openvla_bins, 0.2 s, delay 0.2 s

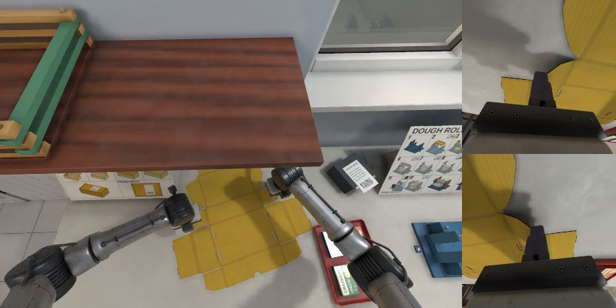R 177 139 822, 2 45 89, 95 -29 13, 0. L -151 240 772, -1 46 89, 95 -28 15, 0. Base. Head 0 63. Camera 847, 0 -45 -89

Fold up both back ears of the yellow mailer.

132 132 137 128 128 128 0 124 134 136 128 128 128 0 128 128 128 128 128
